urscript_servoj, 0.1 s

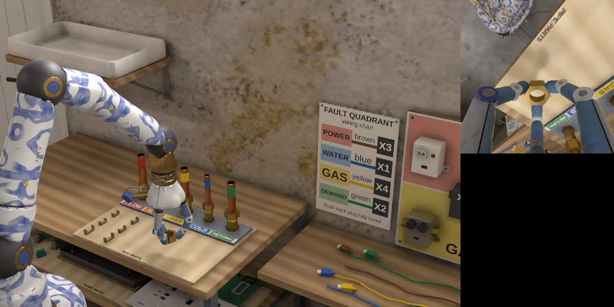R joints -4 21 -19 115 9 45 -32, 456 -86 75, 0 0 -100, 98 21 0, 29, tips 0 -23 146, 20 11 146, -19 11 146. Torso joints 524. Base. Camera -629 -1033 994, 74 51 -44, 56 -83 -2
servoj([-0.0657, 0.3642, -0.3259, 2.0047, 0.1580, 0.7909, -0.5618])
rq_move(203)
set_thumb([0.000, -0.023, 0.146])
set_index([0.020, 0.011, 0.146])
set_middle([-0.019, 0.011, 0.146])
set_torso([0.524])
set_base([0.000, 0.000, 0.0000])

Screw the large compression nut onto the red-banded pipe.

servoj([-0.0411, 0.3387, -0.2288, 1.9281, 0.0977, 0.8800, -0.8648])
rq_move(230)
set_thumb([0.000, -0.010, 0.141])
set_index([0.004, 0.003, 0.138])
set_middle([-0.003, 0.002, 0.138])
set_base([0.000, 0.000, 0.0003])
